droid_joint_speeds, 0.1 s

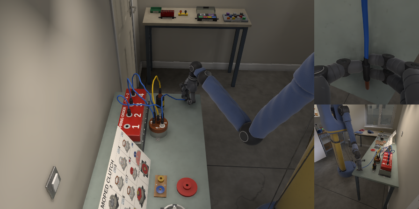R joints 4 16 116 93 -7 -105 17, -102 -909 20, 12 -8 -99, -57 -82 0, 7, tips 0 -16 157, 15 10 159, -15 15 159. Torso joints 921. Base. Camera 1105 -270 1193, -60 -44 -66, -59 81 -1

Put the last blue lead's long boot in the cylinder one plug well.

[0.00, 0.00, 0.00, 0.00, 0.00, 0.00, 0.00, 1.00, 0.000, 0.016, -0.010, 0.000, -0.012, -0.001, 0.000, -0.016, -0.005, 0.000, 0.000, 0.000, 0.00]
